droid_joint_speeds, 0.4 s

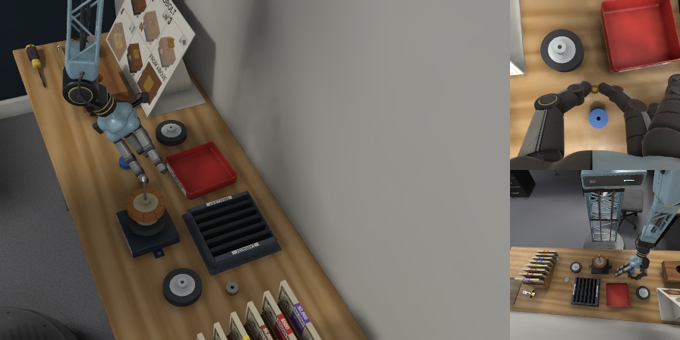R joints -21 66 10 119 41 -41 82, 611 228 852, 51 -8 -86, -16 -99 0, 10, tips 0 -18 175, 30 123 159, 0 15 178, -30 117 164. Torso joints 744. Camera 297 -812 1944, 37 57 -74, 89 -45 9

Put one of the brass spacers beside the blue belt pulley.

[-0.01, 0.08, -0.02, -0.05, -0.06, -0.01, 0.04, 1.00, 0.000, 0.000, 0.000, 0.000, 0.000, 0.000, 0.000, 0.000, 0.000, 0.000, 0.000, 0.000, -0.003]
